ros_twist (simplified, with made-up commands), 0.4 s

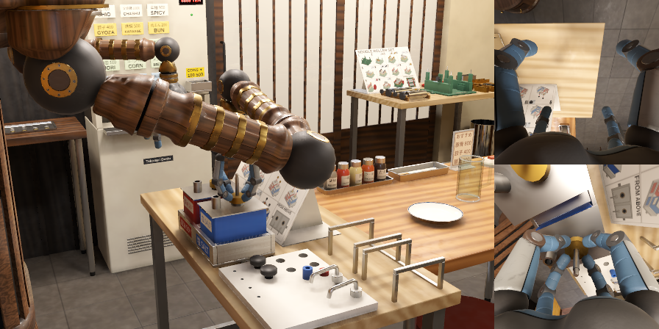R 521 91 143, 0 0 -100, 37 -93 0, 37, tips 0 -29 178, 28 0 178, 0 28 178, -28 -3 176. L 498 570 194, 1 -1 -100, -70 71 -1, 176, tips 0 98 179, 97 0 179, 0 -98 179, -98 0 179. Base. Camera -25 -1191 639, 39 87 -29, 91 -42 -2

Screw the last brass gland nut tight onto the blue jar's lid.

right_twist: {linear: {x: 0.002, y: 0.000, z: 0.012}, angular: {x: -0.01, y: 0.00, z: 0.09}}
right_gripper: {position: 0.037}
right_thumb: {thumb_x: 0.000, thumb_y: -0.027, thumb_z: 0.012}
right_index: {index_x: 0.035, index_y: 0.004, index_z: 0.016}
right_middle: {middle_x: 0.005, middle_y: 0.036, middle_z: 0.016}
right_ring: {ring_x: -0.039, ring_y: 0.003, ring_z: 0.018}
left_twist: {linear: {x: 0.000, y: 0.000, z: 0.000}, angular: {x: 0.00, y: 0.00, z: 0.00}}
left_gripper: {position: 0.176}
left_thumb: {thumb_x: 0.000, thumb_y: 0.000, thumb_z: 0.000}
left_index: {index_x: 0.000, index_y: 0.000, index_z: 0.000}
left_middle: {middle_x: 0.000, middle_y: 0.000, middle_z: 0.000}
left_ring: {ring_x: 0.000, ring_y: 0.000, ring_z: 0.000}
cmd_vel: {linear: {x: 0.000, y: 0.000}, angular: {z: 0.000}}
